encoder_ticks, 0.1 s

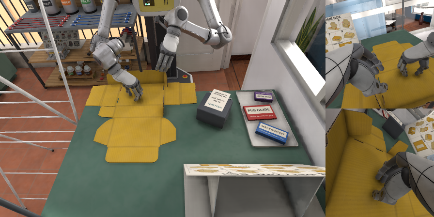R joints 43 22 -22 90 55 -83 -25, 705 -106 18, 3 -2 -100, 42 91 0, 27, tips 15 30 133, 24 74 135, 6 74 135, -11 75 131. L joints 43 28 -39 120 23 -87 75, 643 29 142, 13 -42 -90, -99 -5 -12, 32, tips 15 -27 134, 24 -75 135, 7 -75 135, -11 -75 131. Torso joints 633. Base. Camera 1401 107 690, -66 -7 -75, -3 100 -7
2540,2297,1793,3069,2674,1098,1765,27,15,30,133,24,74,135,6,74,135,-11,75,131,2537,2361,1603,3419,2309,1063,2902,32,15,-27,134,24,-75,135,7,-75,135,-11,-75,131,633,0,0,2048

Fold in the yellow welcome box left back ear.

2534,2296,1787,3062,2670,1103,1759,30,14,28,134,24,74,135,6,75,135,-11,75,131,2539,2361,1603,3416,2309,1063,2902,32,15,-27,134,24,-75,135,7,-74,135,-11,-75,131,633,0,0,2048
